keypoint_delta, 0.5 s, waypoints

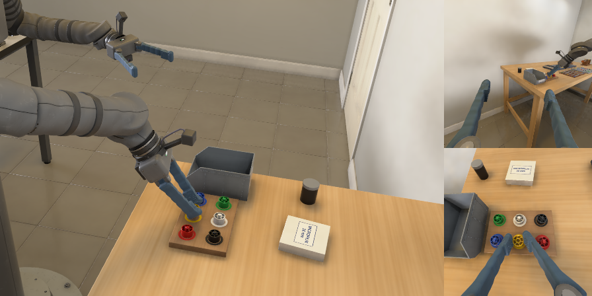R -12 643 809, 57 82 0, 0 0 -100, 23. L -165 536 1333, 74 7 -67, -68 12 -73, 124. Camera 690, 4 52 85, 100 -8 0

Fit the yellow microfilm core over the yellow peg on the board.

R500512500501500492501500510
